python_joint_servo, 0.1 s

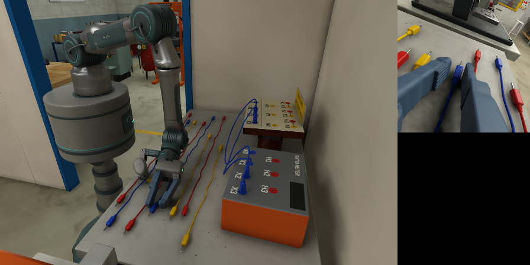R joints 35 70 108 -111 68 -5, 350 -483 19, -21 -91 -35, -98 21 5, 22. Torso joints 310. Base. Camera 503 -1032 532, -2 89 -46, 100 1 -2
arm.servo_j([0.605, 1.214, 1.886, -1.937, 1.195, -0.090])
arm.gripper.move(0.022)
torso.move(0.310)
base.move(0.000, 0.000, 0.000)

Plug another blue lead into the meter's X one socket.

arm.servo_j([0.606, 1.215, 1.885, -1.936, 1.188, -0.095])
arm.gripper.move(0.000)
